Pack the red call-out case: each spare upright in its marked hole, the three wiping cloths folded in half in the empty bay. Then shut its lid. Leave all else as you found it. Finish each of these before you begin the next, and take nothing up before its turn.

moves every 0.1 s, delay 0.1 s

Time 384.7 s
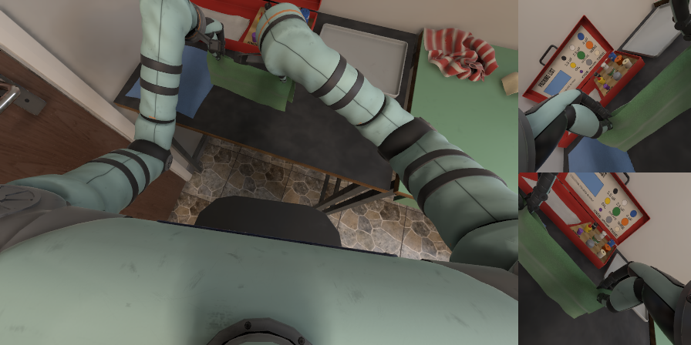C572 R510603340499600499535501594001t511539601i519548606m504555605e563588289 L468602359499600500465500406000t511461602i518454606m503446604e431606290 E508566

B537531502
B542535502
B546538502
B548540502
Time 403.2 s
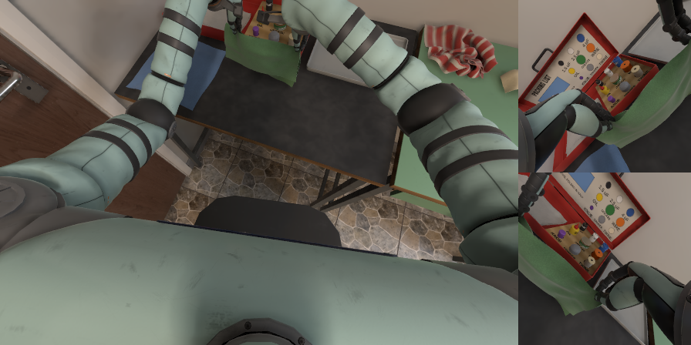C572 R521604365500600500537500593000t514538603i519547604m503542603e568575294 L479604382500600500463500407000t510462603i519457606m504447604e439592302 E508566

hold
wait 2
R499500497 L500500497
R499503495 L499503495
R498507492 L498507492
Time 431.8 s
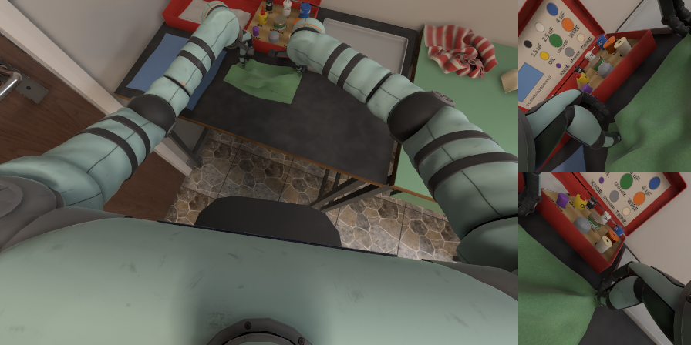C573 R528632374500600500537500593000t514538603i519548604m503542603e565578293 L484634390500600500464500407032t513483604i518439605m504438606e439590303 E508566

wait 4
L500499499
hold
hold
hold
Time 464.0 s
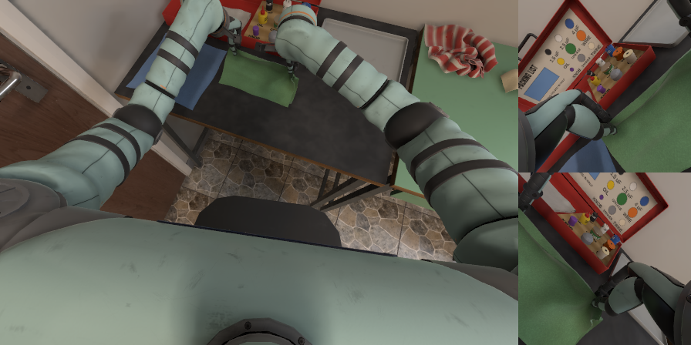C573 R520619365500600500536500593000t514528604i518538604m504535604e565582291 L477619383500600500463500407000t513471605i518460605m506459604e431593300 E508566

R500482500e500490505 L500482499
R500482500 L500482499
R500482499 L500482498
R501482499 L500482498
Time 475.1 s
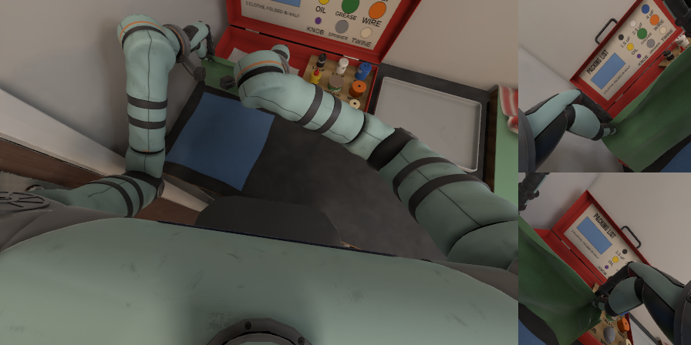C572 R507600340512595530535468588000t514528604i518538604m504535604e560593284 L464600357512594530465533412000t513471605i518461605m506459604e426614274 E508566

R504501511499500501500 L504502511498500500500
R504501512498500501500 L505502512498500501500
R505503514498500501500 L505503514498500501500
R506504516498500501500e509485509 L506503516498500501500
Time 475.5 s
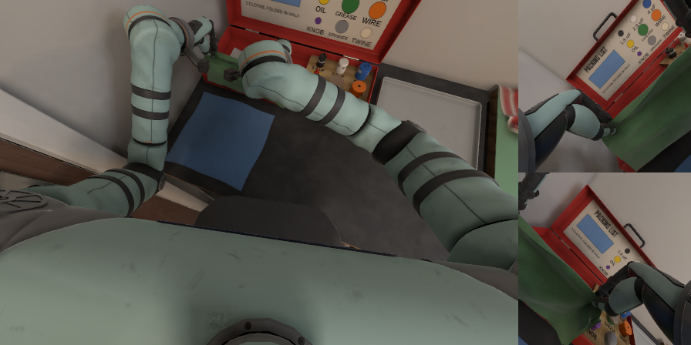C572 R508602345511595528535470589000t514528604i518538604m504535604e562589287 L466602362511596527465530411000t513471605i518461605m506459604e427612278 E508566

R507505517497500502500 L506505517498500501500
R507506517497500502500 L507507517498500501500
R507508517498500501500 L507508517498500501500
R507509516498499501500 L506509516498500501500
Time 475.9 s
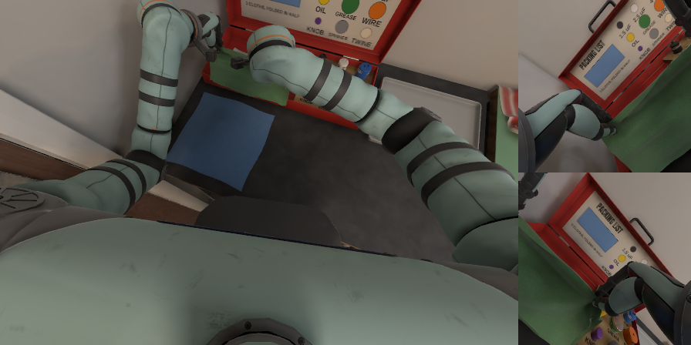C572 R511605353509597523536475590000t514528604i518538604m504535604e565584290 L468605370510597524464525410000t513471605i518461605m506459604e429609284 E508566

R507510516497499502500 L507510516497500501500
R507511516497500502500 L507510515497500501500
R507512515498500501500 L507511515498500501500
R507511514498500501500 L507512515498500501500
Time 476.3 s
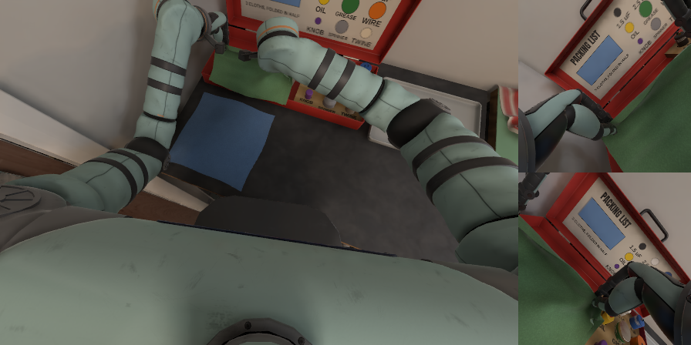C572 R514610361507598519536480591000t514528604i518538604m504535604e566581292 L471610378508598519464520409000t513471605i518461605m506459604e432605289 E508566

R507511514498500502500 L506512514498500501500
R507512514498500501500i496479487e498492505 L506512514498500501500
R506513514498500501500 L506512514498500502500
R506513514498500501500 L506512514498500501500
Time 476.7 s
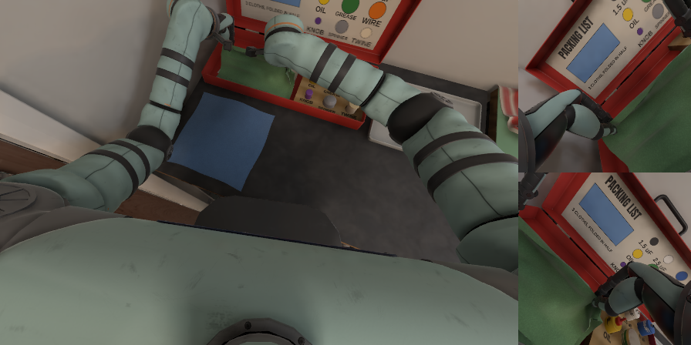C573 R517617368506599515537484592000t514528604i518539604m504535604e565578293 L474617385506599515463516408000t513471605i518461605m506459604e434601294 E508566

R506512514 L506512514
R507511514 L506511514
R506510513 L506510513
R506510512 L506510512
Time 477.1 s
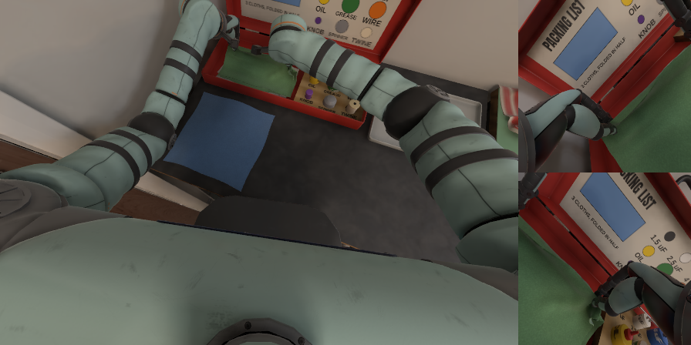C573 R520623374506599513537486592000t514528604i518539604m504535604e562576294 L477623391506599513463514408000t513471605i518461605m506459604e437596298 E508566

R506509511 L505509511
R505507510 L505506510
R504506508 L504505508
R503504506 L503504506
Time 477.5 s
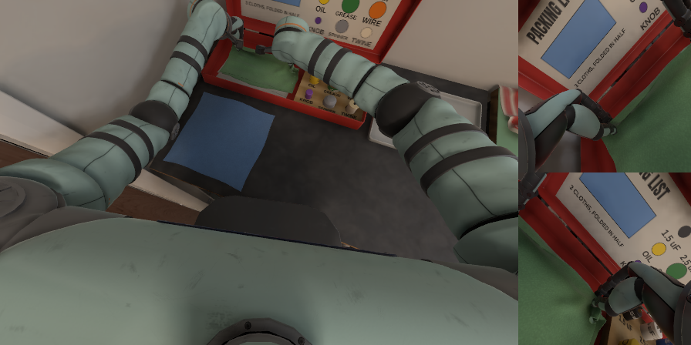C573 R522628380506599513537486592000t514528604i518539604m504535604e558575295 L479628397506599513463514408000t513471605i518461605m506459604e441592302 E508566

R502502504 L503502504
R502501502 L502501502
hold
hold
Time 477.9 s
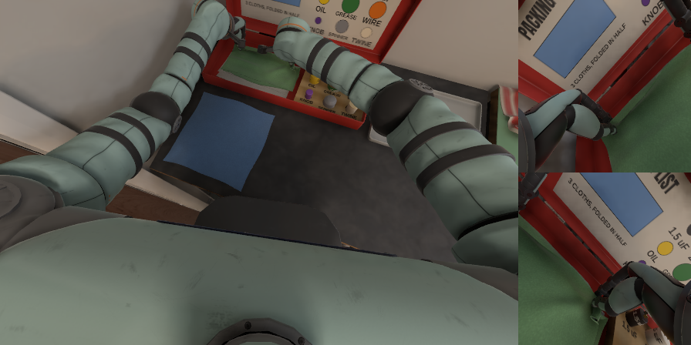C573 R523630383505599513537486592000t514528604i518539604m504535604e555575295 L480630400506599513463514408000t513471605i518461605m506459604e443589304 E508566

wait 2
Rt503531485i496480488m501492495 Lt505464481
R501498499t502523490i498488493m500499497 L500498499t503474488i498512494m498503498
Rt500505498i500508501m500513501 Lt501494496i500494500m498491500
Rt499492500i500519502m499524503 L501498499t500509499i500482501m499483501
Rt499489501i500520501m501520502 Lt500512499i500480500m499483501
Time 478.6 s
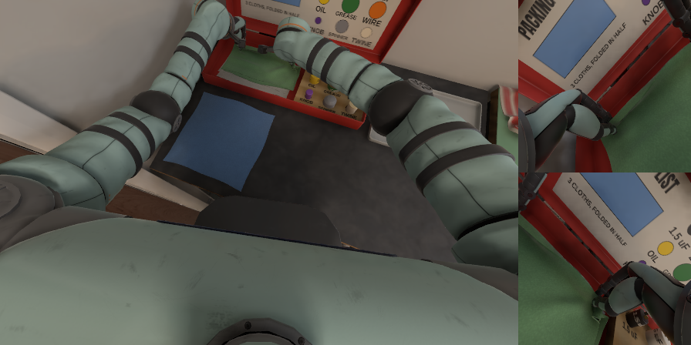C573 R523630383505599513537486592000t514529604i518541605m503539603e555575295 L480630400506599513463514408000t513470605i518459605m504456604e443588304 E508566

Ri500515499m501513500 Lt500513501i499484500
Ri500505499 Lt500506501i499494500m500496501
Rm500502500
Li500501500m500501500
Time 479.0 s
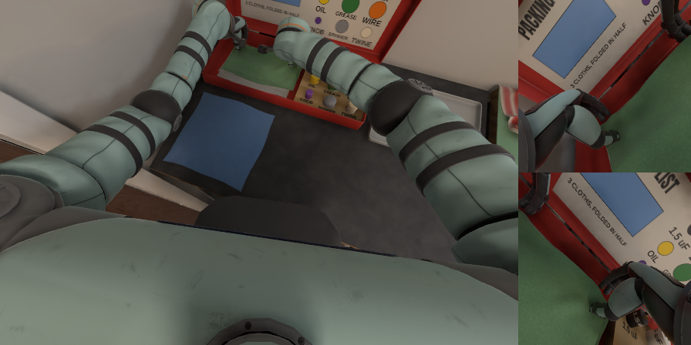C573 R523630383505599513537486592028t513519605i518560605m504560605e555575295 L480630400506599513463514408030t513481604i517439605m503439605e443588304 E508566

R501499500 L500498499t500499500
L501499500
R501499500 L501499501
R501499501 L501498501500500501500
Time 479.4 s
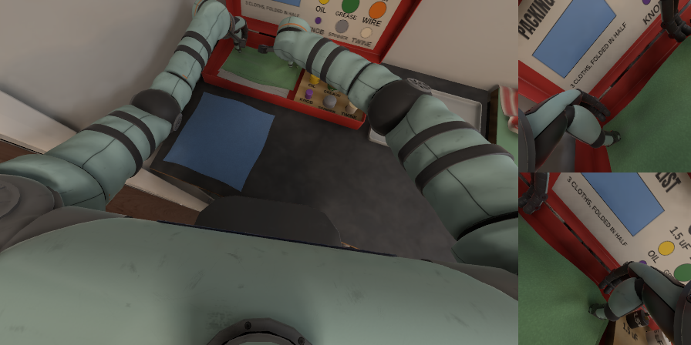C573 R523630384506599513537486592029t513518605i518560605m503560606e554574295 L481630401506599513463514408029t513481605i517440605m503440605e443588305 E508566

R502498501t500501500 L501498501
R502498500 L501499500
R502499500 L501499500
R501499501 L501498500
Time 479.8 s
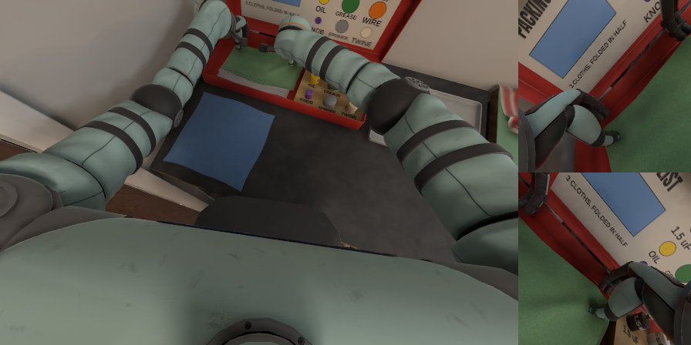C573 R523631385505599513537486592028t513519605i518560605m503560606e553574295 L481631402505599513463514408028t513481605i517440605m503440605e444586306 E508566

L501498500
R501498499
hold
hold
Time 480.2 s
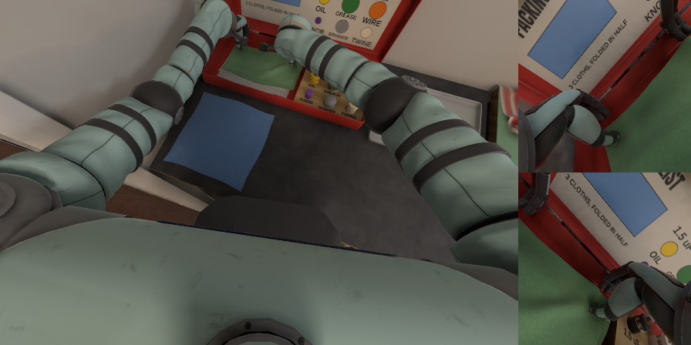C573 R524631386506599513537486592028t513519605i518560605m503560606e552573296 L481631403505599513463514408028t513481605i517440605m503440605e445585307 E508566

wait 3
R501498497
L500497497
hold
L500498498
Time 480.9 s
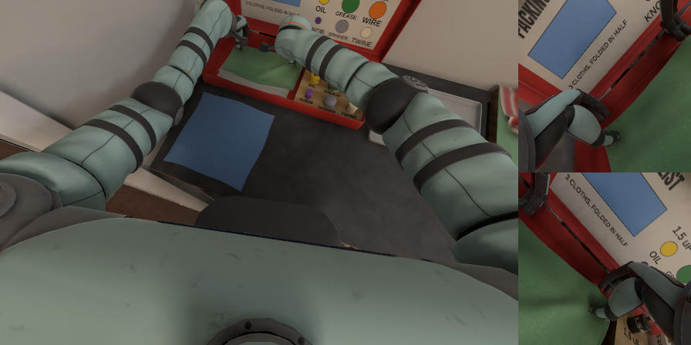C573 R524631385505599513537486592028t513519605i518560605m503560606e552574296 L481631402505599513463514408028t513481605i517440605m503440605e445585306 E508566

hold
R500496498 L500495498
R501493498 L501492498
R501487498 L501487498
R501481497 L500481498
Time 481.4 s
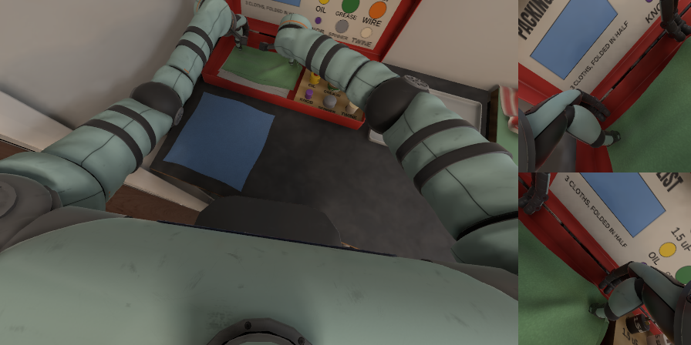C573 R524630385505599513537486592028t513519605i518560605m503560606e553573296 L481630402505599513463514408028t513481605i517440605m503440605e445585306 E508566

R500476495 L499476496
R499473493e512492503 L499473492
R498473489e513492502 L498473489
R497475485 L496475485
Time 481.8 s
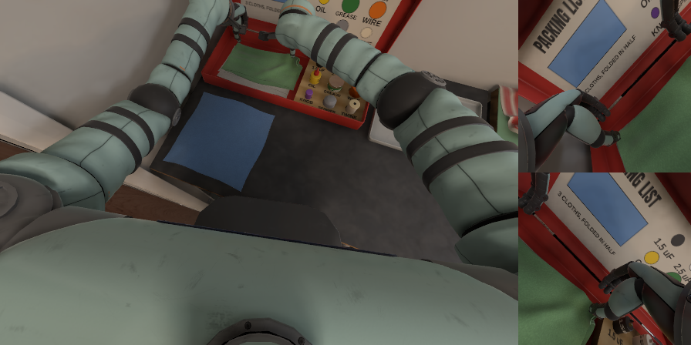C573 R523620384505599514537485592028t513519605i518560605m503560606e558571297 L481620401505599513463514408028t513481605i517440605m503440605e443586306 E508566

R495478481 L494478481
R493483477 L493483477
R492487476499500500500 L492487476
R491490475 L491490475
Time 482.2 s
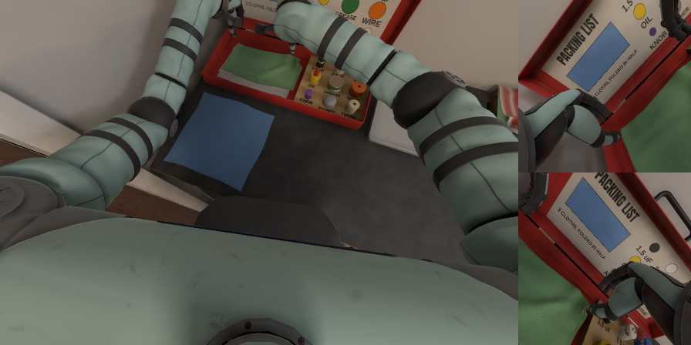C573 R521611377505599514537485592028t513519605i518560605m503560606e564572296 L478611394505599514463514408028t513481605i517440605m503440605e439592302 E508566

R492491475 L491491475
R493492477 L493492477
R494494482 L494493482
R496495487e501500500 L496495488
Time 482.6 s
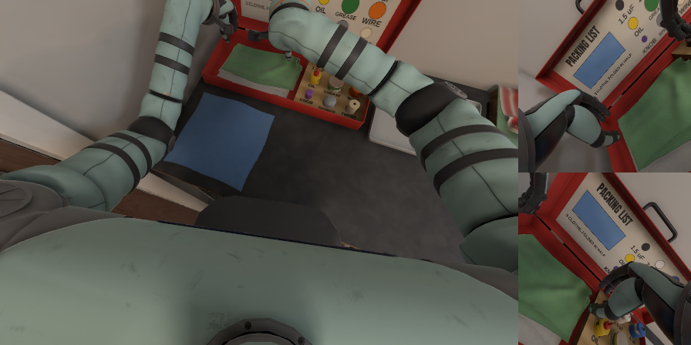C572 R518608366505599513537486592028t513519605i518560605m503560606e567575294 L475608383505599514463515408028t513481605i517440605m503440605e436599296 E508566

R498497492 L498497493
hold
hold
hold
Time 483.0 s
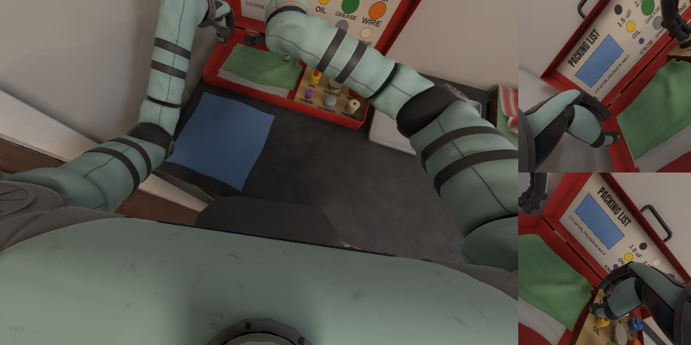C573 R516607363505599513537486592028t513519605i518560605m503560606e567576294 L473607380505599513463514408028t513481605i517440605m503440605e435601294 E508566

hold
R500498498
hold
L501499499
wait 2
L500498499
hold
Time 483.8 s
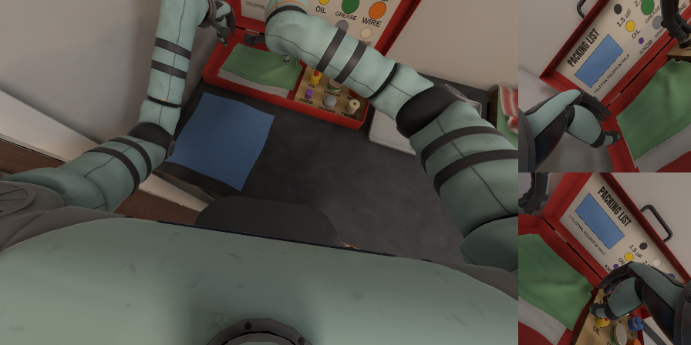C573 R516607363505599513537486592028t513519605i518560605m503560606e567576294 L473607380505599513463514408028t513481605i517440605m503440605e435600294 E508566

B496501501
B485502504
B470503507
B457505510
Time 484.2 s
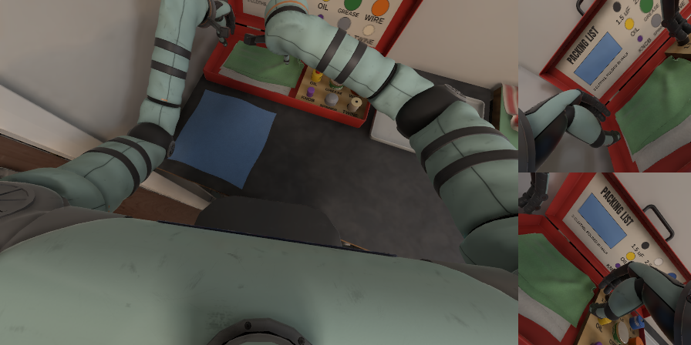C573 R516607362505599512537487592028t513519605i518560605m503560606e567575292 L473608379504599512463513408028t513481605i517440605m503440605e435600293 E508566

B450506512
B450506512
B455505510
B466504508
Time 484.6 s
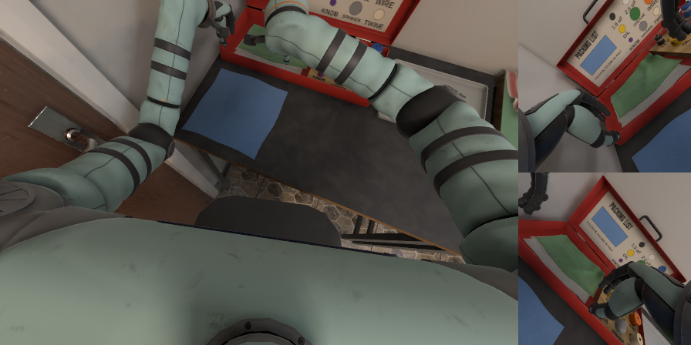C572 R516606363506599514537485592028t513519605i518560605m503560606e569576298 L474606381505599514463515408028t513481605i517440605m503440605e437601299 E508566

B481503505
hold
hold
hold
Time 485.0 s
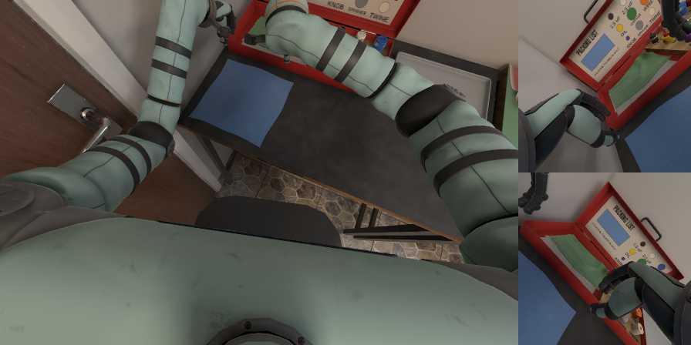C572 R516607364505599513537486592028t513519605i518560605m503560606e567576295 L474607381505599513463514408028t513481605i517440605m503440605e436600296 E508566

hold
hold
hold
hold
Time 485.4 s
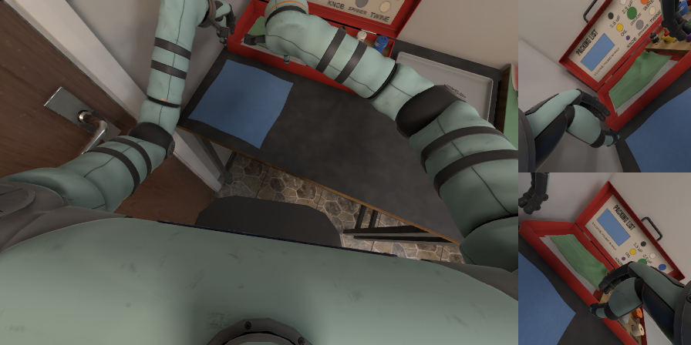C572 R516606363505599513537486592028t513519605i518560605m503560606e567576294 L473606380505599513463514408028t513481605i517440605m503440605e435601294 E508566

hold
hold
hold
R499499496t500494500i500505500m500505500 L499499496t500505500i500495500m500495500
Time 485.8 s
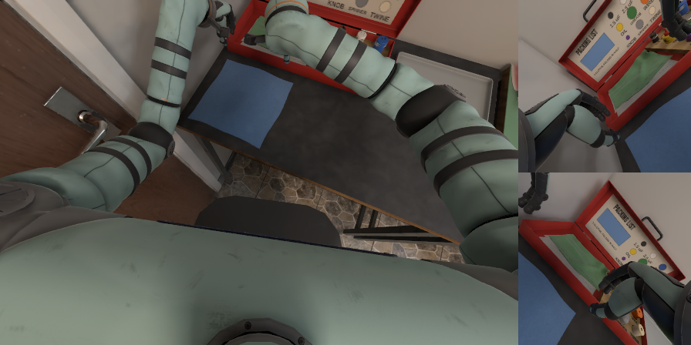C573 R516607363505599513537486592028t513519605i518560605m503560606e567576293 L473607380505599513463514408028t513481605i517440605m503440605e435600294 E508566

R498501494t500491500i500509500m500509500 L498501494499500500500t500509500i500491500m500491500
R496504491499501501500 L496504493499501501500
R494506489498501501500 L495506491498501501500
R493508487497501501500 L493508488498501501500
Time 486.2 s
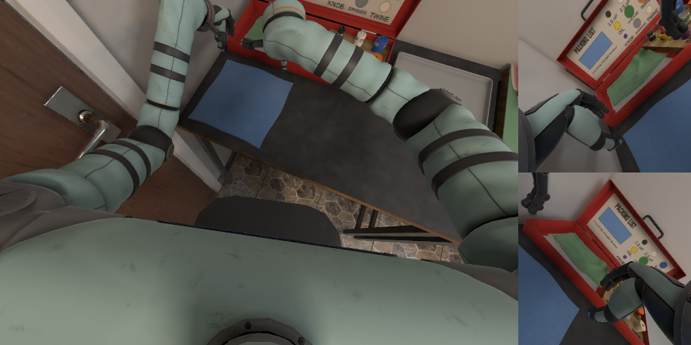C572 R515609360505599512538487592044t512511605i518568605m503568606e567577293 L472609378504599512462512408044t513489605i517432605m503432605e434602293 E508566

R492509484497501501500 L492510486497501501500
R491510483497501501500 L491510486497501501500
R490510483497501501500 L491511485497501501500
R490511482497502501500 L491511485497501501500
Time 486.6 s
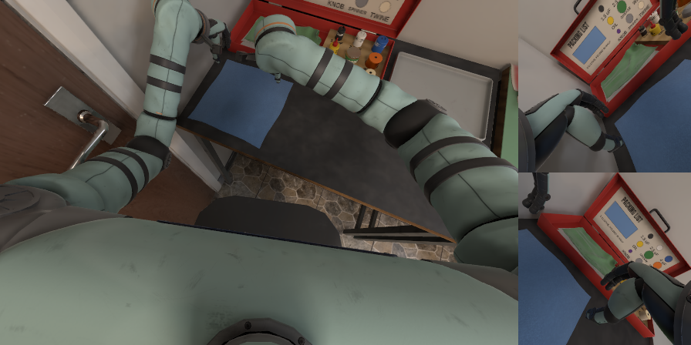C572 R511613354503600507539492592046t512511605i518568605m503569606e565581291 L468614372503600508461508408046t513490605i517431605m503431605e432605289 E508566

R491511482497502502500 L491511485497502501500
R491512483497501502500e496507496 L492513485496502501500
R491513483497501501500 L493514486496501502500
R493515485497501501500 L494514488
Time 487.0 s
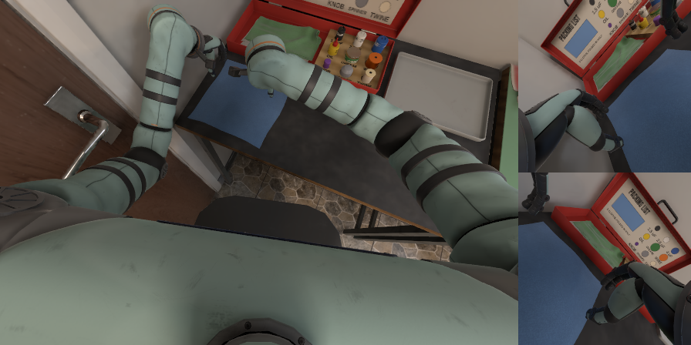C572 R506619346501600503541497591046t512511605i518568605m503569606e562586289 L464620366501600502459503409046t513490605i517431605m503431605e429608284 E508566

R495517487498501501500 L495516489498501501500
R496518490 L497517492
R497518493 L498517494
R499516495 L499516496
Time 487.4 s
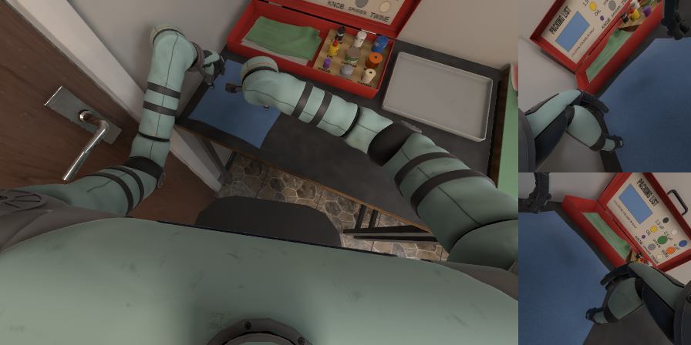C572 R504628342500600500542500591046t512511605i518568605m503569606e560590286 L462628362500600500458500409046t513490605i517431605m503431605e427611279 E508566

R500514497 L500513498
R501510499 L501508498
R501505499 L500505498
R501502499 L500502499
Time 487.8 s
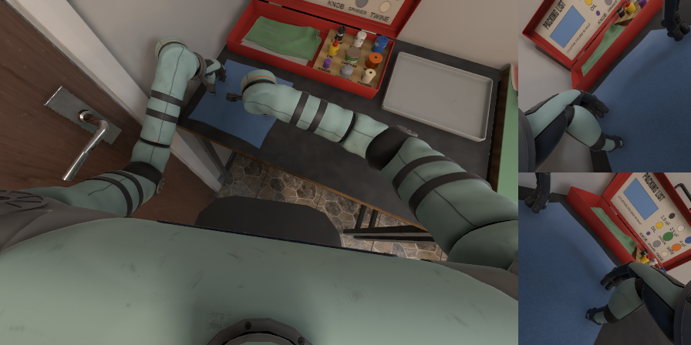C572 R503634341500600500542500591046t512511605i518568605m503569606e560592285 L462634361500600500458500409046t513490605i517431605m503431605e426612276 E508566

hold
hold
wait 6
R501500499 L501500499
R501501499 L501502499
